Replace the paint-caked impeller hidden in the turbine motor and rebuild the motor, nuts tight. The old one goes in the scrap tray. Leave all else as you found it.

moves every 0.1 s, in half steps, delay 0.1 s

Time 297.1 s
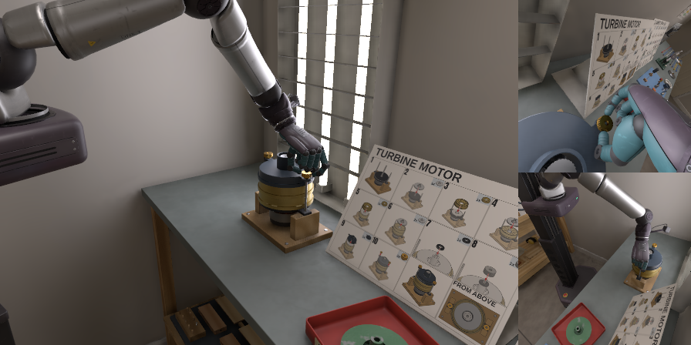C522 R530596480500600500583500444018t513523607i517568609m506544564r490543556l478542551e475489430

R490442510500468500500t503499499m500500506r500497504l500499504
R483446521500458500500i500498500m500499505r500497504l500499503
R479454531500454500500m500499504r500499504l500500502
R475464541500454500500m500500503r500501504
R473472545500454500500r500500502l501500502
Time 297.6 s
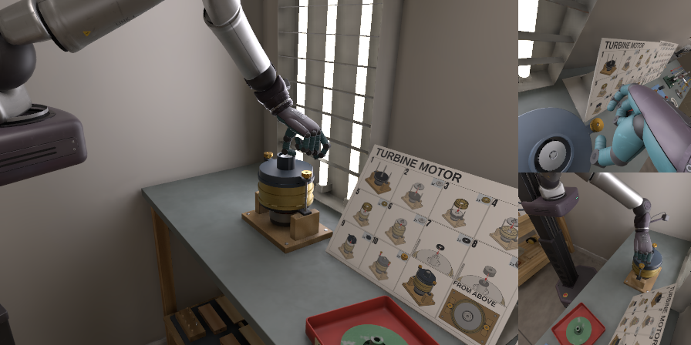C522 R528585483500600500593500463027t516518607i516576608m506543573r490540563l478539557e472480426

R468480549500452500500r500500502
R466486551500452500500
R466490551502452500500l500500501
R468494551502454500500l500500501
R468498551500454500500e502504496
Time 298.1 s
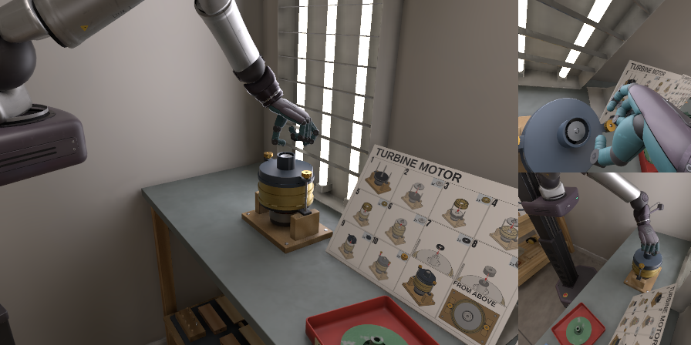C522 R522581493500600500600500496027t516518607i516576608m506544574r490540566l479539559e470476425

R468502551500454500500
R468504553500452500500
R468508551502452500500
R466510551502452500500
R468514549502454500500
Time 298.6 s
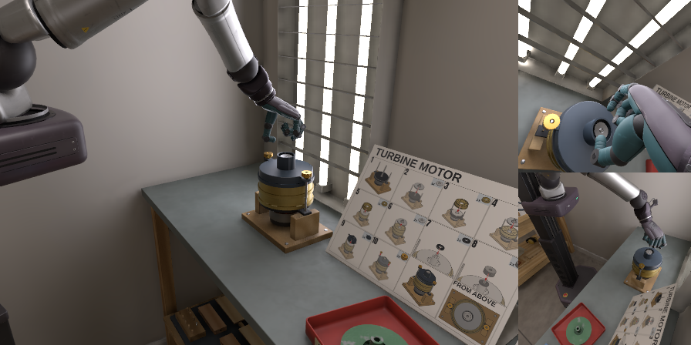C522 R516582504500600500595500530027t516518607i516576608m506544574r490540566l479539559e471477425

R468516549500454500500
R471522547500454500500
R473528543500454500500
R477536537502454500500
R481544525502462500500e516542504
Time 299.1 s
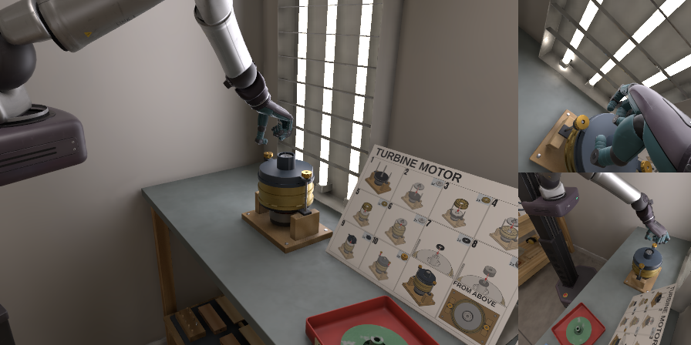C522 R510585514500600499582501557027t516518607i516576608m506544574r490540566l479539559e472481427

R490550516502472500500e518550503
R494548506502484500500
R498540502500492500500
R498524498
hold
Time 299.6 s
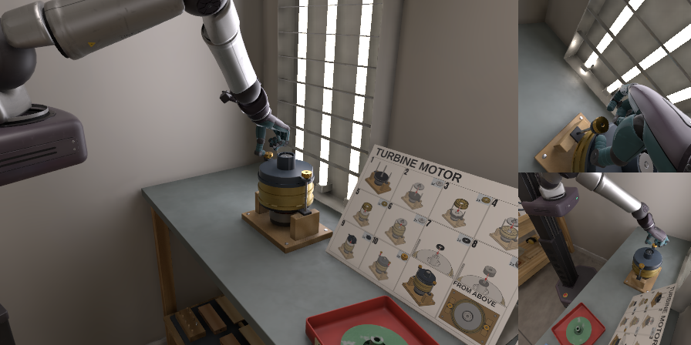C522 R508595518499600500567500574027t516518607i516576608m506544574r490540566l479539559e475489428

hold
hold
Rt501505500i500495500
hold
Ri501495500
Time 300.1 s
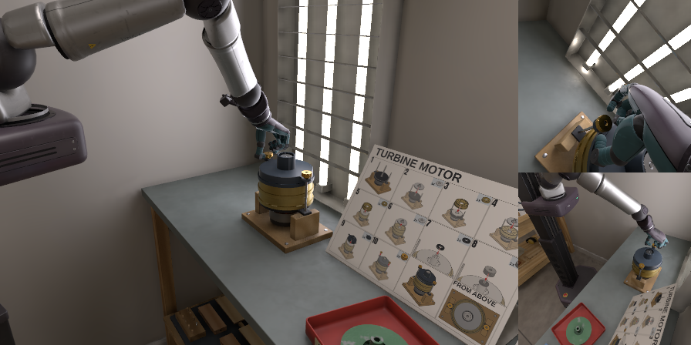C522 R508597518499600500567501575024t516520607i516573608m506544574r490540566l479539559e476490428

Ri500495500
Rt500501500i501495500
Rt500501500i500495500
Rt500503500i500495500
Rt501504500i501495500
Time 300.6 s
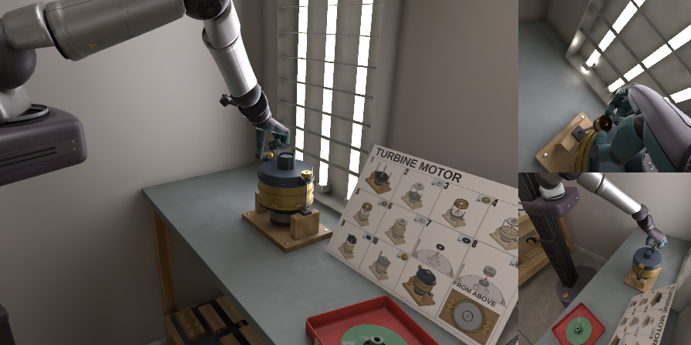C522 R508597518499600500567501575016t517524607i517566608m506544574r490540566l479539559e476490428

Rt501504500i501495500
Rt500500499i500499500
Rt500508497i501492496m500500499r500500499l500500499
Rt501517493i503485491m500500497r500500497l500500497
R496500500500502500500t502523490i504480487l501500497
R496500500500514500500i504480487m500500497r500500497
R494502500500530500500t503523489i504478486m500500497r500500497l501501498
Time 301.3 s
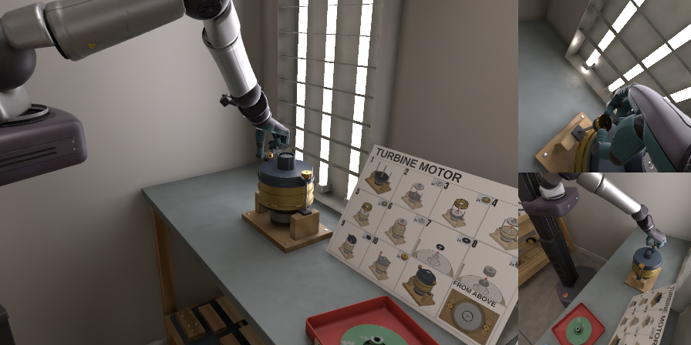C522 R508597518499600500567501574011t517527607i519563608m507544572r490540564l479539557e475490428

R494500500500542498500t503523488m500500497l501500498
R496502500500546498500m500500497r500500497l500500498
R496502500500548500500i505477485m500500497r500500497l500500498e497510524
R496502500500548500500
R496502500500548500500m500500497r500501497l500501498
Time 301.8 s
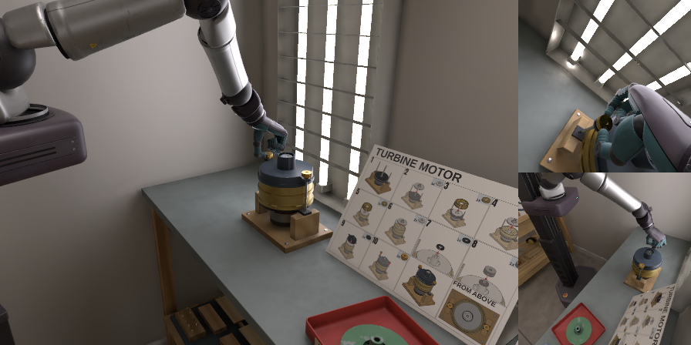C522 R507597518500600500584500555011t515528607i518563608m507544567r490540560l479540554e475490432

R496502500500548500500
R496502500500548500500
R496502500500548500500t506522488m500501498r499501499l500501499
R496502500500548500500
R496502502500550500500e493522538
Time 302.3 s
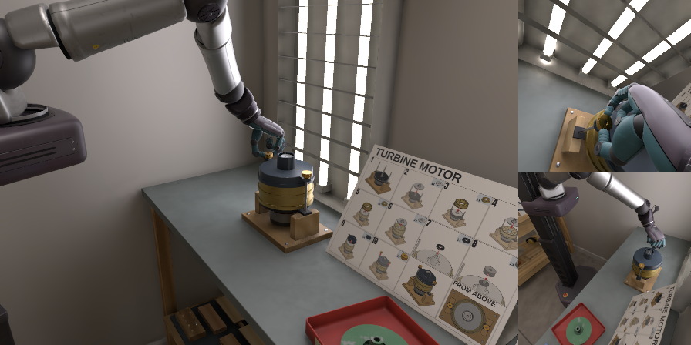C522 R507597518500600500597500523011t515528607i518563609m507544564r490541557l479541552e473492438

R496502502500550500500r500501499
R496502502500548500500
R496502502500548500500
R496502502498548500500
R496502502498548500500
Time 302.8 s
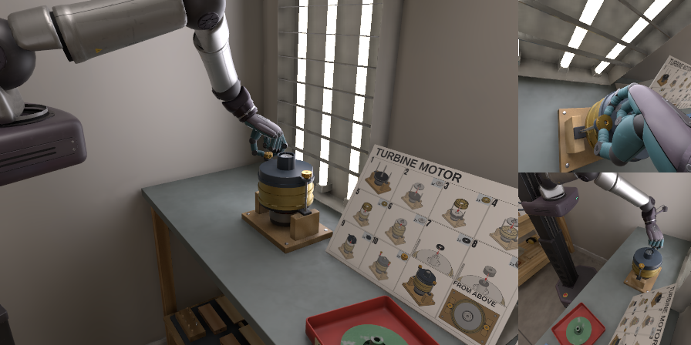C522 R507597518500600501599500489011t515528607i518563609m507545563r490542556l478541551e472495445

R496502502500548500500
R496502502500548500500
R494502502500546500500
R496502502500534500500
hold
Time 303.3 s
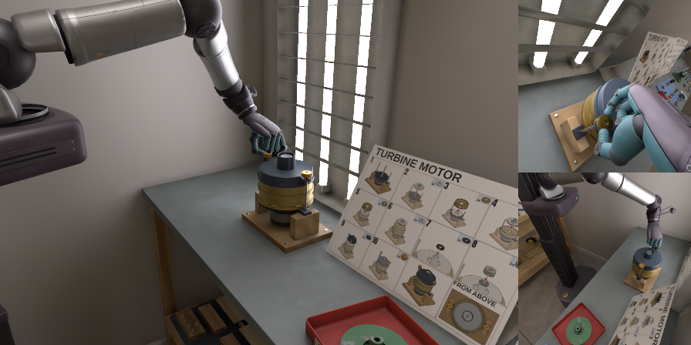C522 R507597518500600500591500460011t515528607i518563609m507545563r490542556l478541551e469499452

R496502502
hold
hold
Rt504512495i502487494
R496500502t500499500i500499500
Rt500498500i500502500
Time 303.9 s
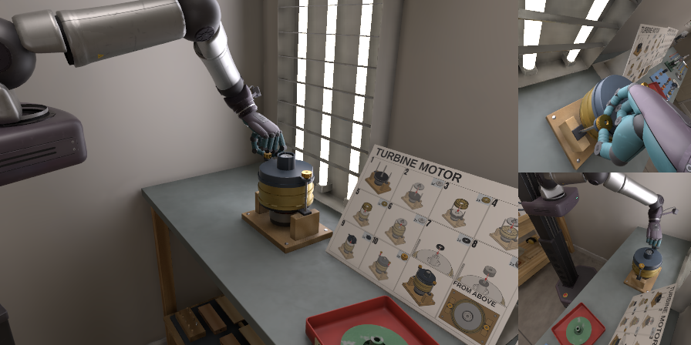C522 R507597518500600500586500450011t515528607i518563609m507545563r490542556l478541551e469500454

R496498502500498500500t499495500i499504500
R496500500500486500500t500490501i499511499m500499503r500499502l500499502
R498500500500470500500t500490501i498513499m500499506r500497503l500499504
R500502496500460500500t501495499i498510498r500499506l500499503
R500500496500454500500t502499499i499503499m500500506r500499504l501499505
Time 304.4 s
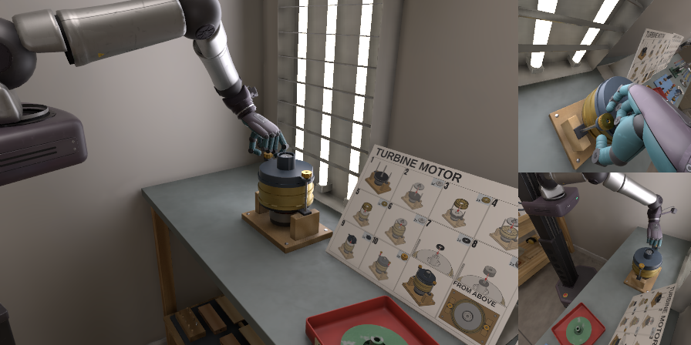C522 R506597519500600500591500458027t514518608i517576608m507544567r490540559l478540554e469499453

R500498496500454500500i500498500m500500505r500500503
R500498498500452500500m500500505r500500502l501499504
R500500498500452500500r500500502l500500502e513488462
R500500498500452500500r500500502
R500498498502454500500r500500502l500500501
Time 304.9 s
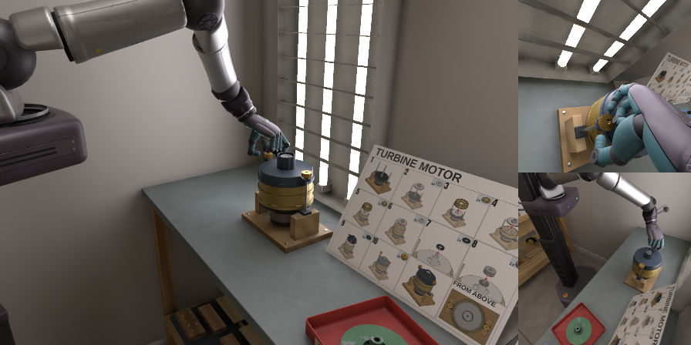C522 R507598518500600500600500491027t516518607i516576608m507544574r490540564l479539559e471495446

R500498498502454500500r500500502
R500498498502452500500
R500498496500452500500
R500498498500452500500
R500498498500454500500
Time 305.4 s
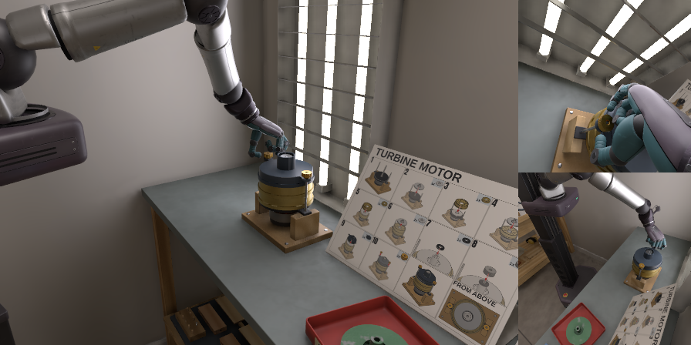C522 R507597518500600500597500525026t516518607i516576608m507544574r490540566l479539560e473492439

R500498500500454500500e509498464
R500498498502454500500
R500498498502452500500
R500498498502452500500
R500498500500452500500
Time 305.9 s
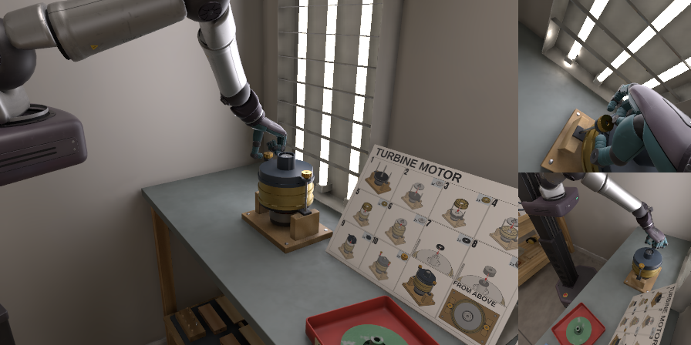C522 R507597518500600500585500553026t516518607i516576608m507544574r490540566l479539560e475491432

R498498500500456500500e503498482
R500498500500468500500
hold
hold
hold
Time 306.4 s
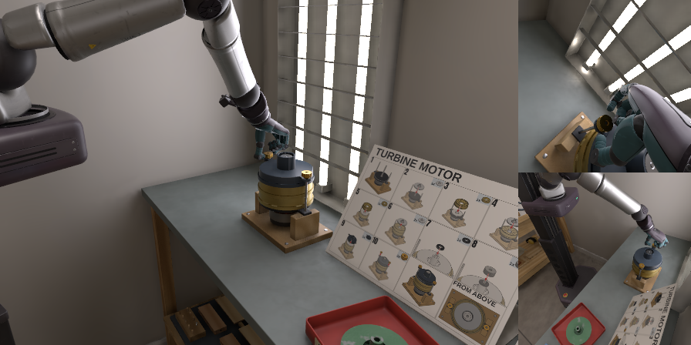C522 R507597518500600500566500575026t516518607i516576608m507544574r490540566l479539560e475490428

hold
Rt501505500i501495500
hold
Ri500495500
Ri500495500
Ri500495500
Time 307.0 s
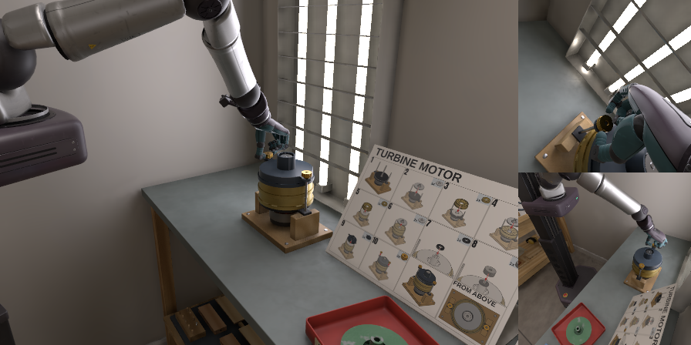C522 R507597518500600500566500575019t517523607i517570608m507544574r490540566l479539560e475490428

Ri501495500
Rt500503500i501495500
Rt500504500i501495500
Rt500505500i500495500
Rt500500499i500499499
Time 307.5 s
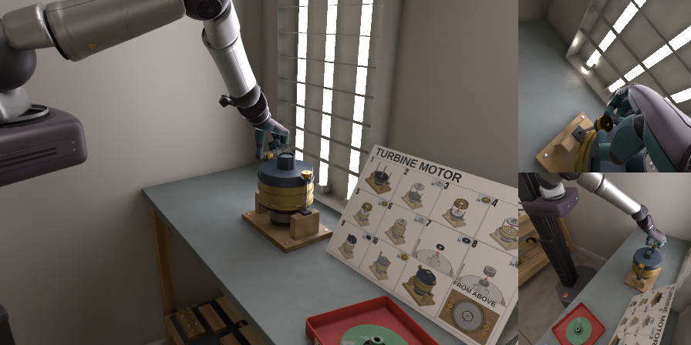C522 R507597518500600500566500575013t517526607i518563608m507544574r490540566l479539560e475490428

Rt500508496i501492495m500500499r500500499l500500499
Rt502517492i503485490m500500497r500500497l501500497
R498498498500502500500t503523489i505480487
R496498498500516500500m500500497r500500497
R496498498500530500500t503523488i505478486m500500497r500500497l501500498
R498498498500542500500m500500497l501500498
R498500498500546500500i505477486m500500497r500500497l500500498
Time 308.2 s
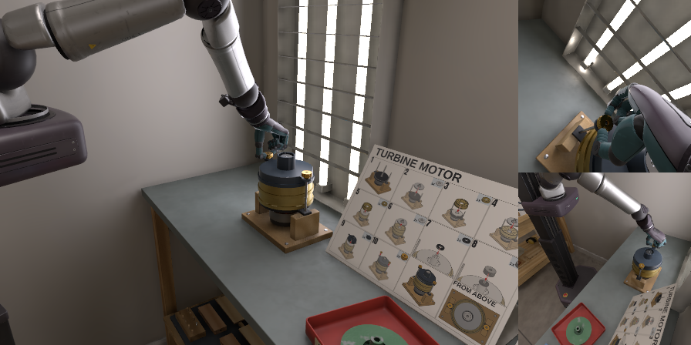C522 R507597518500600500571500570011t517528607i518563608m507544570r490540562l479539556e475490429

R498500498500538500500m500500497r500500497l500500498e499510518
R498500498500528500500
R498500498500520500500i505477485m500500497r500501498l500501498
R498500498500518500500
R498500498500518500500
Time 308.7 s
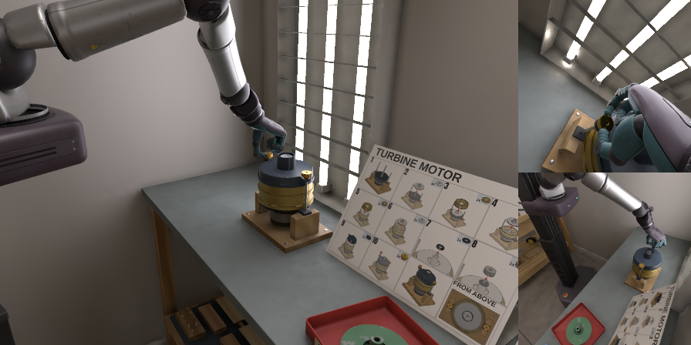C522 R507597518500600500586500551011t515528607i518564608m507544566r490540558l479540553e475491432

R498500498500518500500m500501498r499501499l500501499
R498500498500518500500
R498500498500516500500
R498500498500516500500r500501499l500501499
R498500498500516500500
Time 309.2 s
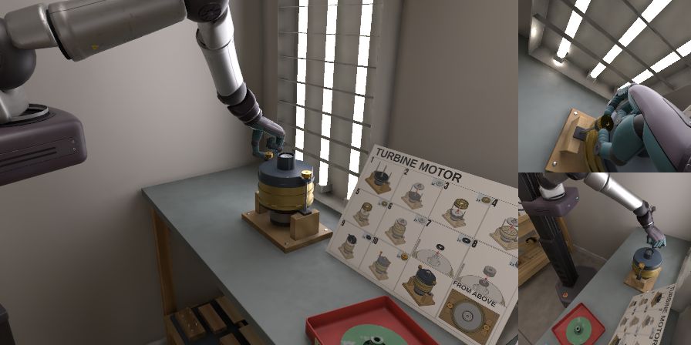C522 R507597518500600501592500540011t515528607i518564608m507545563r490541557l478541552e474491434

R498500498500518500500
R498500498500518500500t506522488r500502499
R498500498500518500500
R498500498498516500500
R496500498500516502500
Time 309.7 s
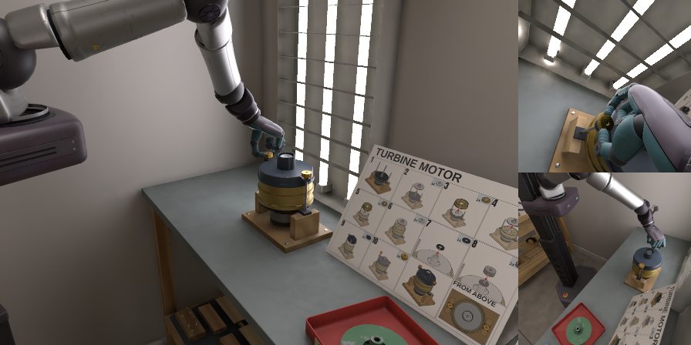C522 R507597518500600501596500529011t515528607i518564608m507545563r490543556l478542551e474492437

R496500498500516500500
R496500498500518500500
R498498498500498500500
hold
hold
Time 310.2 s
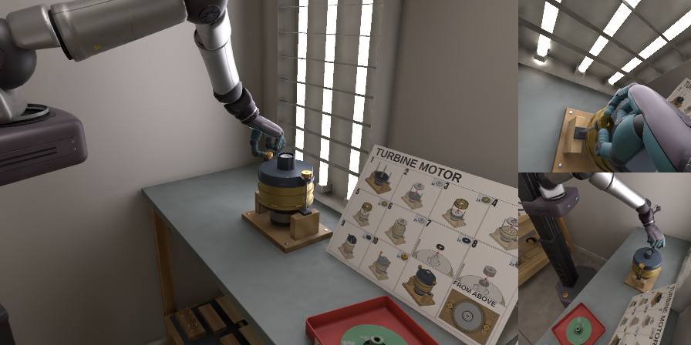C522 R507597518500600500598500520011t515528607i518564608m507545563r490543556l478542551e473492439

hold
hold
Rt504517492i504482490
R498496498t501506497i501493497
Rt500499500i500501500
R498490498t500496500i500503500
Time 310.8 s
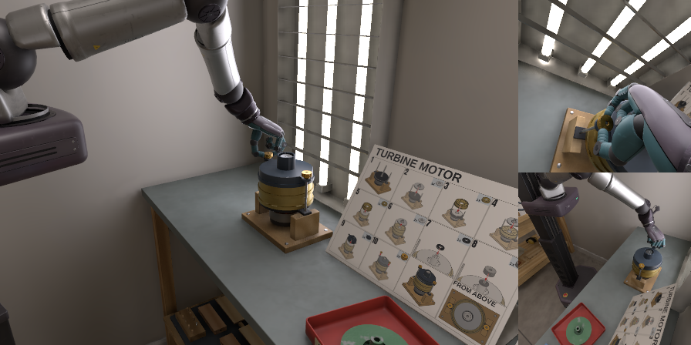C522 R507597518500600500597500525011t516528607i517564609m507545563r490543556l478542551e473492438

R498472498500498500500t500494501i500505500
R498446496500496500500t498486503i498518501m500499505r500498504l501498502
R490418486500492500500t499483511i498524514m500498507r500499503l500499503
R483400471500490500500t499482516i498518516m500498508r500498507l501498506e486428450
R472398449500488500500t502488513i500507512m500500506r500499504l500499503e482418431
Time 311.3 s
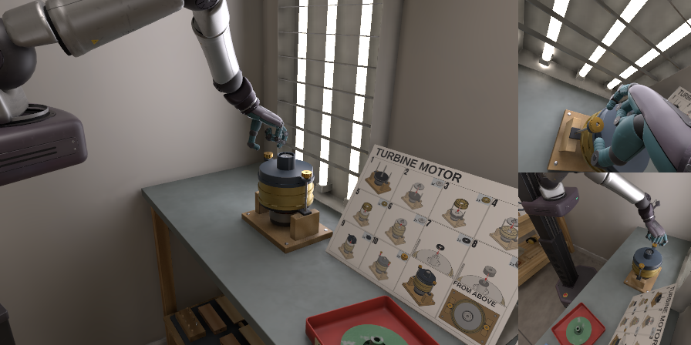C522 R507590518500600500596500526032t515515612i516581613m507544567r490542558l478541553e472486436

R460408429500488500500t501494506i500502504m500501504l501498503e476416419
R451422412500488500500t500499501i500501501r500500502l500499503e469416413
R445436404500488500500t500500501r500500502e463420411
R443444400500488502500t501500500m500500501r500500502e455422409
R443450400500488502500t500499500r500500502e449426412
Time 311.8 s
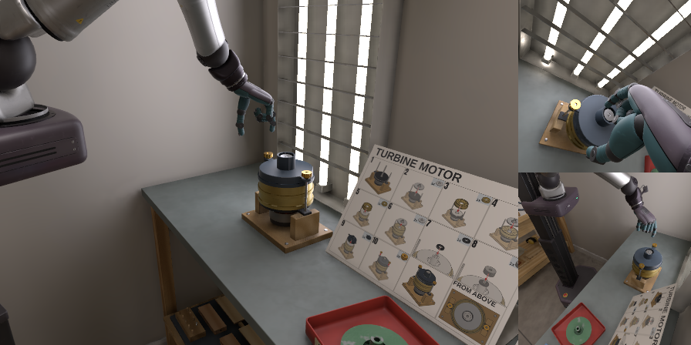C522 R498571502501600501594499535049t515503625i515591625m507544573r490541564l478539559e467469419

R449456410498488502500l501500501e446436422
R458464427498490500500t499500500r500499501
R473478453r500499501
hold
hold
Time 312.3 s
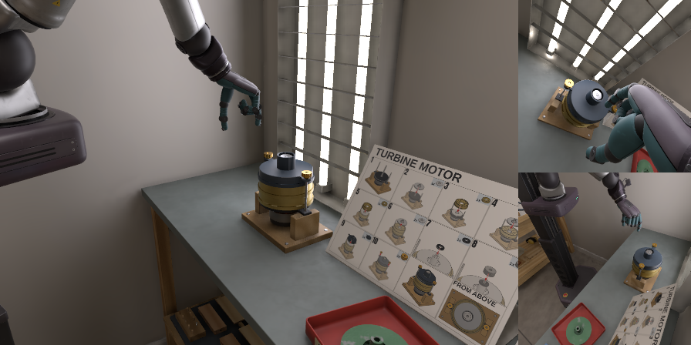C522 R489563487500600500591499541049t515503625i515591625m507544574r490540566l479539560e457456404

hold
hold
hold
hold
hold
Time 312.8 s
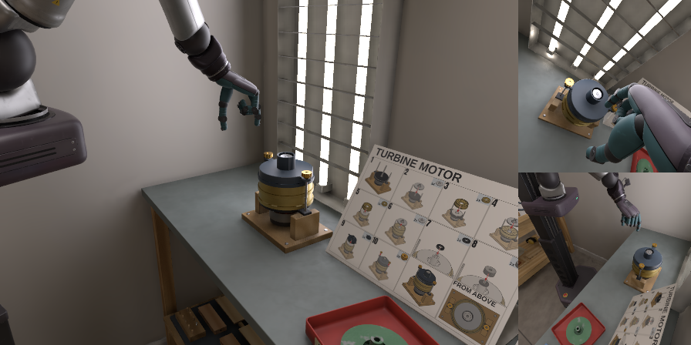C522 R489563486500600500591500541049t515503625i515591625m507544574r490540566l479539560e456455403

hold
hold
hold
hold
hold
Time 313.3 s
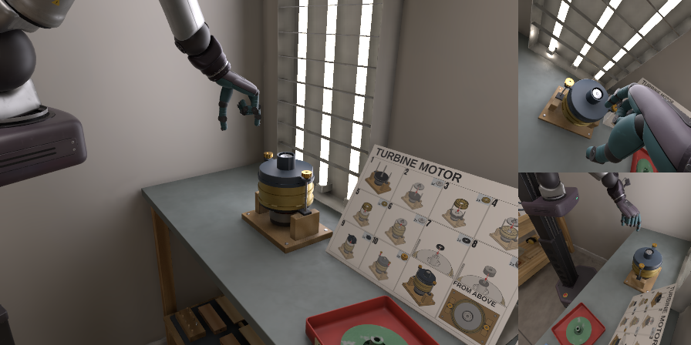C522 R489563486500600500591500541049t515503625i515591625m507544574r490540566l479539560e456455403

done
